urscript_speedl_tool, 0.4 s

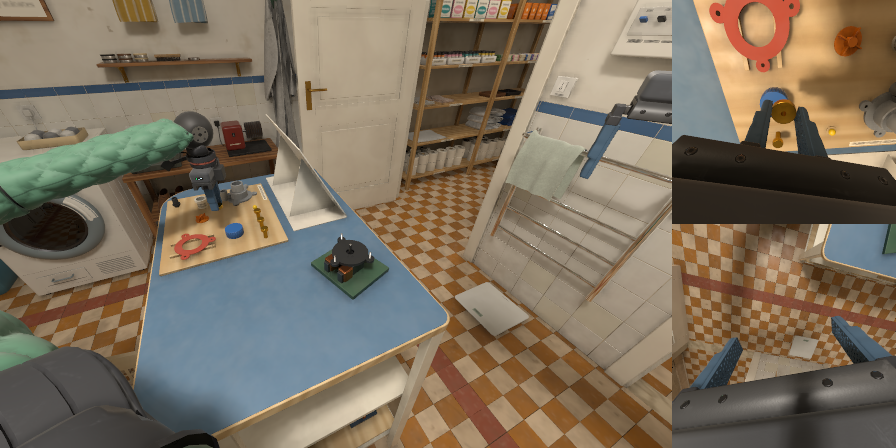R 407 158 314, 0 100 -1, -77 0 64, 110. L -350 404 661, -1 100 1, -12 -1 99, 29. Base. Head 26 36. Camera 1373, 0 59 81, 100 0 0

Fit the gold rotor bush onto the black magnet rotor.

speedl(in_tool([0.000, 0.000, 0.000, 0.00, 0.00, 0.00]), a=5) # right
rq_move(0) # right
speedl(in_tool([-0.240, -0.156, -0.022, 0.00, 0.00, 0.00]), a=5) # left
rq_move(199) # left
set_base([0.000, 0.000, 0.000])
set_head([0.00, 0.00])
